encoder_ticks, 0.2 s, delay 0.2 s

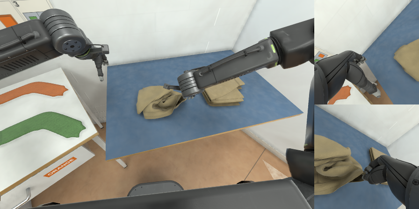R joints 120 33 -136 123 57 -70 126, 493 -170 136, 3 -1 -100, 89 -46 3, 0, tips 12 39 103, 17 49 105, 3 40 105, -11 39 102, -23 40 92. L joints 99 49 -86 112 66 -81 64, 544 166 271, 0 0 -100, -100 0 0, 81, tips 13 10 103, 18 -89 104, 3 -90 105, -11 -90 102, -24 -88 86. Torso joints 688. Base. Head -5 52. Camera 129 -6 570, 60 -6 -80, -9 -100 0
3409,2420,496,3450,2699,1252,3476,0,12,39,103,17,49,105,3,40,105,-11,39,102,-23,40,92,3174,2606,1070,3319,2804,1127,2775,81,13,10,103,18,-89,104,3,-90,105,-11,-90,102,-24,-88,86,688,0,0,2048,1988,2645

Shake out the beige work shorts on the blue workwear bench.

3507,2448,503,3492,2688,1260,3404,0,19,77,74,17,26,93,5,27,97,-11,39,102,-23,40,92,3174,2606,1070,3319,2804,1126,2775,81,13,10,103,18,-89,104,3,-90,105,-11,-90,102,-24,-88,86,688,0,0,2048,1988,2645
